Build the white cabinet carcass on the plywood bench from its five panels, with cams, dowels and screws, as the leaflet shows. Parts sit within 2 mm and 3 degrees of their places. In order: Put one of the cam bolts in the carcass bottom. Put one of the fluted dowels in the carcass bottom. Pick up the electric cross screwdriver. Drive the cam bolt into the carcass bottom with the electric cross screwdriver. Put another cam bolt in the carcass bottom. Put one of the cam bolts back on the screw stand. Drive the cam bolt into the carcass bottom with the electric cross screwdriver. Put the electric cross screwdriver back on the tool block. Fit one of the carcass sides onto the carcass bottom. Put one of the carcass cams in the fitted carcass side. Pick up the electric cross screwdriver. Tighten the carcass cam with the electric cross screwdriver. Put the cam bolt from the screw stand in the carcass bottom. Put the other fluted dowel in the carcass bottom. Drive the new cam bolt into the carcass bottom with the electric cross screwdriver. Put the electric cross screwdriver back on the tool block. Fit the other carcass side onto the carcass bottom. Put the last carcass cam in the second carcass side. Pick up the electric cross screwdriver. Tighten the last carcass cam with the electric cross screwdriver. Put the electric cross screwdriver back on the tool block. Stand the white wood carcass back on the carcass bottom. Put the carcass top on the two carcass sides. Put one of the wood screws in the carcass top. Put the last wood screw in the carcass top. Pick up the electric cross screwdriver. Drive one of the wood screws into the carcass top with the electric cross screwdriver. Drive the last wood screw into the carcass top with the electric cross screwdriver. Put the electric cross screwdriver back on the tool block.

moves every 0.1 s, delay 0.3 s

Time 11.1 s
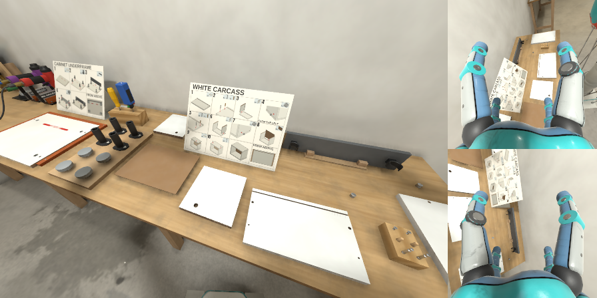C541 R582474297470563572588489547126t500427623i572500623m500572623r428500623e650467217 L456470320588547506525465410126t500573623i573500623m500427623r427500623e379492272 E502542

hold
hold
hold
R504506502497501500500t500505500i495500500m500495500r505500500 B500500500
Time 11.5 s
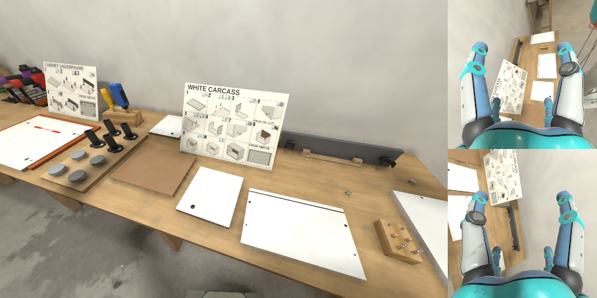C541 R582474297470563572588489547126t500427623i572500623m500572623r428500623e650467217 L456470320588547506525465410126t500573623i573500623m500427623r427500623e379492271 E502542

R510514504494501499500t500512500i488500500m500488500r512500500
R517525509491502499500
R522534506488504498500t500510499i490500499m500490499r510500499 L501498499
R525539503487505498500t500506500i490500500m500490500r510500500 L502497496
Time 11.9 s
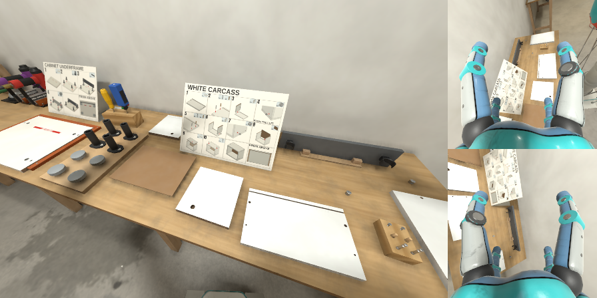C541 R582475298470564571588490546126t500428623i571500623m500571623r429500623e650467218 L456470320588547507525465410126t500573623i573500623m500427623r427500623e379493272 E502542

R523542503486504498500t500505500i489500500m500489500r511500500
R520545503486504498500t500505500i488500500m500488500r512500500
R518546501487504497500t500506500i489500500m500489500r511500500
R516545496488504497500t500507500i489500500m500489500r511500500 L499499499
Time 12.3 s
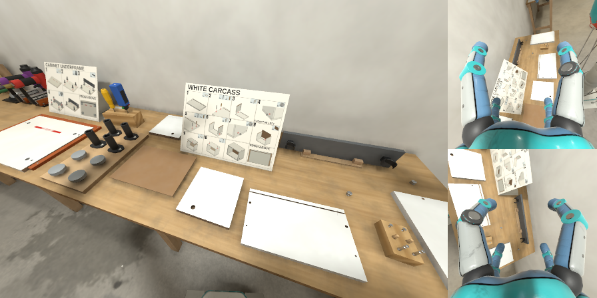C541 R591489301475576560590495543102t500442623i557500623m500557623r443500623e650467216 L456470320588547507525465410126t500573623i573500623m500427623r427500623e379492272 E502542

R515545491489504498500t500508500i488500500m500488500r512500500
R512546489490503498500t500509500i488500500m500488500r512500500 L499498497
R511548489490503497500t500509500i488500500m500488500r512500500
R510547489490504497500t500511500i487500500m500487500r513500500
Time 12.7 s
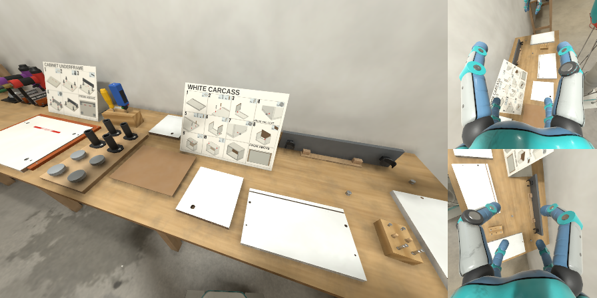C541 R599510301481587545592500539082t500449623i544500623m500544623r456500623e650467217 L456470320588547506525465410126t500573623i573500623m500427623r427500623e379492271 E502542

R510546487491504498500t500512500i487500500m500487500r513500500
R509546484491503498500t500512500i487500500m500487500r513500500
R508546483491503497500t500512500i494500500m500494500r506500500
R508546483492503497500t500513500i494500500m500494500r506500500
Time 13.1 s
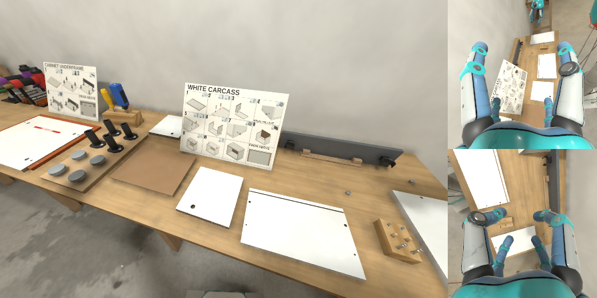C541 R604531296487594532594502534057t500460623i530500624m500530624r470500624e650474218 L456470320588547507525465410126t500573623i573500623m500427623r427500623e379492271 E502542

R508547483492503497500t500510500i498500499m500498499r502500499
R507547482491503497500t500510495i481500491m500481491r519500491
R506546482492503497500t500503500i498500500m500498500r502500500
R506545482493503497500t500510496i487500494m500487494r513500494
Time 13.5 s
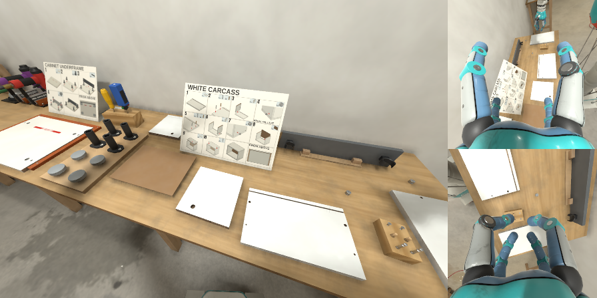C541 R608552289492598520596502529031t500475623i520500624m500520624r480500624e649485218 L456470320588547507525465410126t500573623i573500623m500427623r427500623e379492271 E502542

R506545483493503497500t500518490i479500485m500479485r521500485
R505545485493503497500t500500501i501500500m500501500r499500500
R504542489495502498500t500493504i511500505m500510504r489500505
R502533493497501499500m500510505
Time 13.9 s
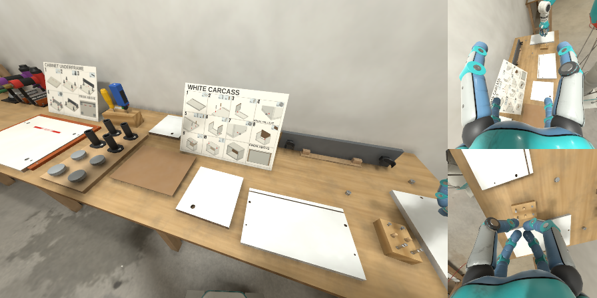C541 R611573282497600508597501524013t500484622i511500621m500511621r489500621e646496217 L456470320588547507525465410126t500573623i573500623m500427623r427500623e379492271 E502542

R501522496t500496502
R500510499
hold
R500499500
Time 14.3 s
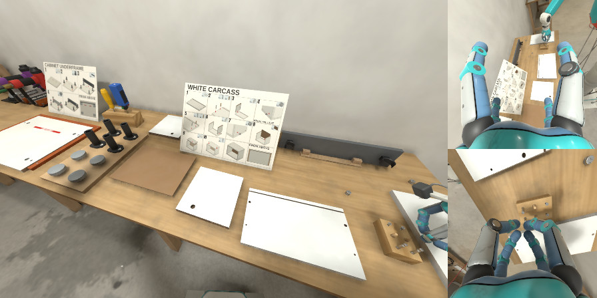C541 R613591277500600500598500521016t500485622i514500622m500514622r486500622e642507217 L456470320588547506525465410126t500573623i573500623m500427623r427500623e379492271 E502542

hold
hold
hold
R500498499
R500497499
